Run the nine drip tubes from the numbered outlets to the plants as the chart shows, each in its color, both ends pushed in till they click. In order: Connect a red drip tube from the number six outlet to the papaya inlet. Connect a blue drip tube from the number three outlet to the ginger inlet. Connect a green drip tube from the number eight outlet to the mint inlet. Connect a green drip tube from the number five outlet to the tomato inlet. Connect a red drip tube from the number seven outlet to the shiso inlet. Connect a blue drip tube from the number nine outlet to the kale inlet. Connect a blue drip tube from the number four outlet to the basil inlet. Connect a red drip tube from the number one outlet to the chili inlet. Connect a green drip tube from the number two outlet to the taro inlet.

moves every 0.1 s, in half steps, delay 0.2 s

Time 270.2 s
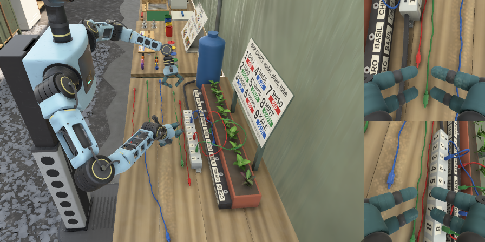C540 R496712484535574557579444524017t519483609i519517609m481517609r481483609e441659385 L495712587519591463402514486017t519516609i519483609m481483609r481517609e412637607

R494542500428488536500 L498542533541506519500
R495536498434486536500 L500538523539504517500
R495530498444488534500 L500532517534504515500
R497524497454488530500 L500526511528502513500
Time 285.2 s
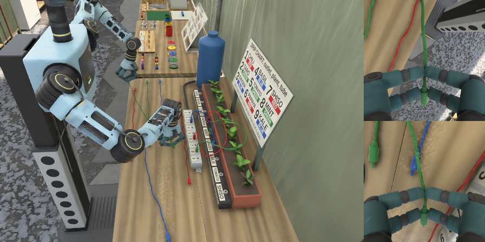C540 R494719481499600506592499539000t519493609i519509609m481511608r481488608e458658409 L426699584475594478422467446000t519506609i519493608m481488608r481512608e378599608

R534356470526564501500 L555362430473468485500
R541354467526566501500 L565362424472468483500
R547360465525564499500 L575370422470468482500
R552364461523564500500 L585376421470468482500e497528508
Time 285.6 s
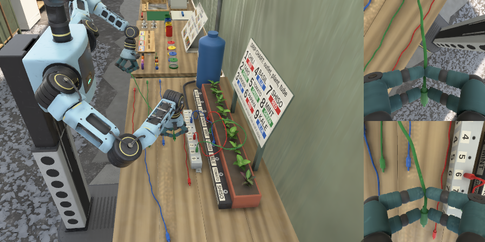C540 R498699478503598519600495509000t519493609i519509609m481511608r481488608e458654401 L433679575487593465428467439000t519506609i519493608m481488608r481512608e371595604

R555372460523560498500 L593384418467468480500
R557378459521558499500 L600392415465470481500
R561386458520554497500 L608400412462472480500
R562394455518550496500 L614408410462474478500
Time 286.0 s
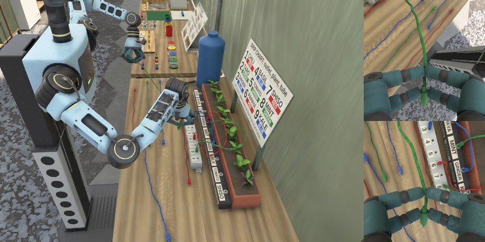C540 R506678472512595529597496475000t519493609i519509609m481511608r481488608e459649396 L446660563503587451436464432000t519506609i519493608m481488608r481512608e372599606

R564404454518544496500 L619416408459476477500
R564412454517540494500 L623426406457476476500
R567422456516536492500 L628436404453480473500
R570430452516532492500 L633448405451482472500
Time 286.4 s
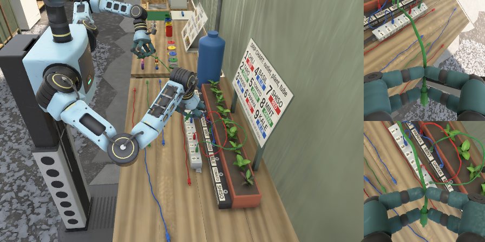C540 R516662466521592534587498450000t519493609i519509609m481511608r481488608e460644395 L464646549519575437441457432000t519506609i519493609m481488608r481512608e384607611

R571442452515528490500e507474491 L634460402446484471500
R571454452515526488500 L636472402444486470500
R573468451516522485500 L638488401439488470500
R573482449517520483500 L638506401437490468500
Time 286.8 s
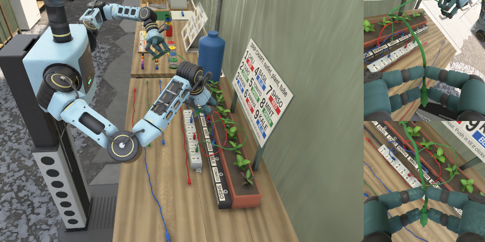C540 R528652459531588537577500436000t519493609i519509609m481511608r481488608e461640393 L485638535533554423440449438000t519506609i519493609m481488608r481512608e401619612

R572502447519520478500 L636530402437490470500
R570522448520520473500 L630554404440488471500
R566548449521524466500 L619580408450482474500
R560570450523528459500 L606602413462474478500e560644387
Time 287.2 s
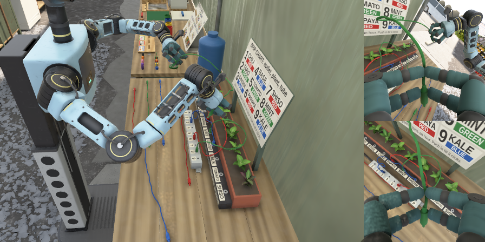C540 R540649452542581541569500428000t519493609i519509609m481511608r481488608e460641391 L506638520542521412434441454000t519506609i519493609m481488608r481512608e419638605

R547590454522534451500 L584622423482462481500
R535602457522536445500 L563632435503452484500
R520600467522534445500 L540626448520446484500
R510590475521532447500 L522612462530444484500
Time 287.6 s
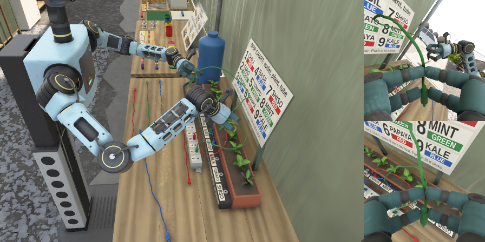C540 R550659444564565541557496418000t519493609i519509609m481511608r481488608e450651386 L523653507554499416432441457000t519506608i519493609m481488608r481512608e426657590

R503582484518528452500 L506596472536444482500
R498574488517526455500 L500586483540444481500
R494572489517524455500 L494582489545444479500
R492572490517524455500 L491580493548442475500
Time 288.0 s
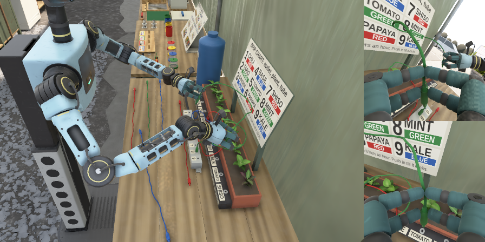C540 R553671440583544535542492410000t519493609i519508609m481511608r481488608e441660386 L528668501573503432441452435000t519506608i519493609m481488608r481512608e428659587

R490570491517524455500 L486576490551444472500
R488572490518524457500 L483574489551446472500
R485582493514520465500 L481582490544456475500
R485592495512516474500 L479590491533466481500
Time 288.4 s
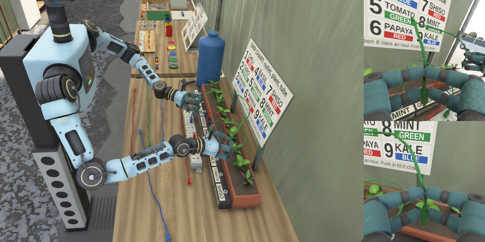C540 R554682438595518526528493404000t519493609i519508609m481511608r481488608e427677401 L528682500592505460462480410000t519506608i519493609m481488608r481512608e435659581

R487600499507510485500 L480596493520478486500
R487598501 L483594494
R490584502 L486582497
R492566501 L489566498
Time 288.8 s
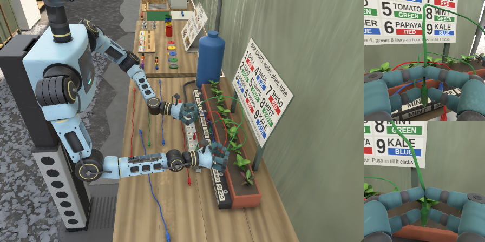C540 R552696436598503519520496402000t519493609i519508609m481511608r481488608e423682414 L525695499598501478478500402000t519506608i519493609m481488608r481512608e434667570

R496540500 L494540500
L496522500
hold
hold
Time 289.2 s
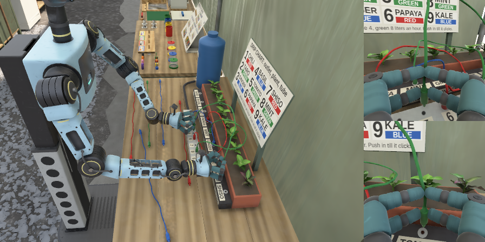C540 R551706436598502519519496402000t519493609i519508609m481511608r481488608e424682417 L524705499598500479479501402000t519506608i519493609m481488608r481512608e432670566

R498500501
L498498501
hold
hold
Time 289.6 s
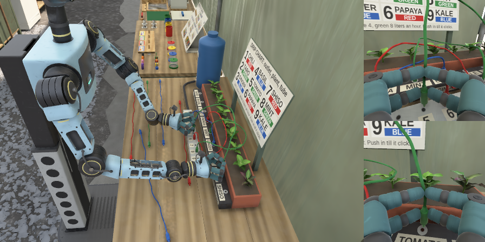C540 R551706436598502519519496402000t519493609i519508609m481511608r481488608e424682417 L524706499598500479479501402000t519506608i519493609m481488608r481512608e432670566

L499498503
R497498503
hold
hold
